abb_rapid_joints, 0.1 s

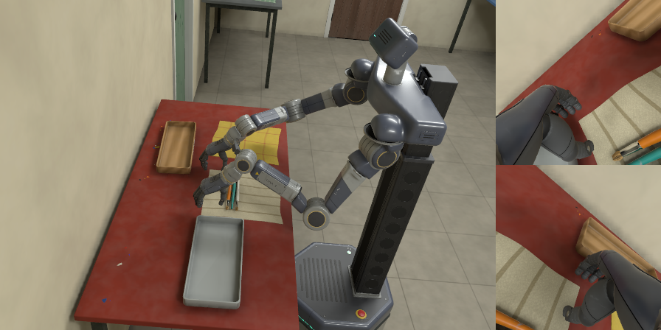R joints 17 56 -69 71 23 -70 50, 624 -68 29, 0 0 -100, 100 -3 0, 57, tips 15 11 124, 21 82 125, 4 83 125, -12 83 122, -27 85 109. L joints 15 38 -28 80 10 -78 13, 613 168 53, -1 0 -100, -100 2 1, 56, tips 15 -11 124, 21 -83 125, 4 -83 125, -13 -83 122, -27 -85 109. Torso joints 531. Base. Camera 520 1377 1135, -2 -80 -60, -100 -4 8
T_ROB_R: MoveAbsJ [17.5,55.7,-69.0,70.9,23.0,-70.2,50.2], vmax, fine, tool0;
T_ROB_R: g_MoveTo 56.6;
T_ROB_R: Set_thumb [15.1,11.0,124.3];
T_ROB_R: Set_index [20.8,82.3,125.2];
T_ROB_R: Set_middle [4.1,82.8,125.1];
T_ROB_R: Set_ring [-12.4,83.5,121.8];
T_ROB_R: Set_little [-27.4,85.0,109.3];
T_ROB_L: MoveAbsJ [15.1,38.0,-28.4,80.5,9.7,-78.0,13.4], vmax, fine, tool0;
T_ROB_L: g_MoveTo 56.3;
T_ROB_L: Set_thumb [15.1,-11.3,124.2];
T_ROB_L: Set_index [20.8,-82.6,125.3];
T_ROB_L: Set_middle [4.3,-82.6,125.1];
T_ROB_L: Set_ring [-12.7,-83.2,121.6];
T_ROB_L: Set_little [-27.5,-84.8,109.5];
Set_torso [531.3];
Set_base [0.0,0.0,0.0];

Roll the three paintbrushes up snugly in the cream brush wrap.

T_ROB_R: MoveAbsJ [17.5,55.6,-69.0,71.0,23.0,-70.3,50.2], vmax, fine, tool0;
T_ROB_R: g_MoveTo 56.5;
T_ROB_R: Set_index [20.7,82.5,125.2];
T_ROB_R: Set_middle [4.3,83.3,125.1];
T_ROB_R: Set_ring [-12.4,83.3,121.8];
T_ROB_R: Set_little [-27.9,85.0,109.4];
T_ROB_L: MoveAbsJ [14.0,38.6,-28.3,75.6,9.5,-73.4,13.6], vmax, fine, tool0;
T_ROB_L: g_MoveTo 56.4;
T_ROB_L: Set_thumb [15.2,-11.0,124.2];
T_ROB_L: Set_index [20.8,-82.3,125.3];
T_ROB_L: Set_middle [4.3,-81.8,125.1];
T_ROB_L: Set_ring [-12.8,-82.8,121.6];
Set_base [0.1,0.1,0.0];
